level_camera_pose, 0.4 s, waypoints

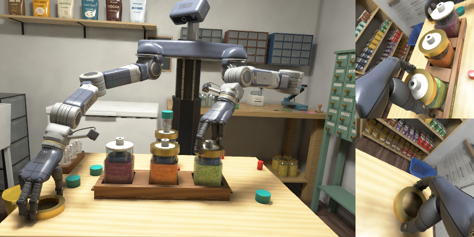R -320 350 563, 0 100 0, -20 0 -98, 86, tips 15 -3 124, 24 98 125, 6 98 125, -10 40 66, -21 39 59. L 107 219 704, 0 100 -1, 67 1 74, 90, tips 15 5 125, 23 -99 126, 5 -100 125, -10 -41 57, -22 -41 52. Base. Camera 1187, 1 19 98, 100 -5 0
R420587391500600500480500402086t500500500i500500500m500500500r500500500l500500500 L527555426500600499567501574090t500500500i500500500m500500500r500500500l500500500 B500500500

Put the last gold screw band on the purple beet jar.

R420588391500600500479500402067t502539498i499481502m500483500r500500497l500500498 L532542431501600499558501582096t500506499i500492498m501494500r500501505l500501504
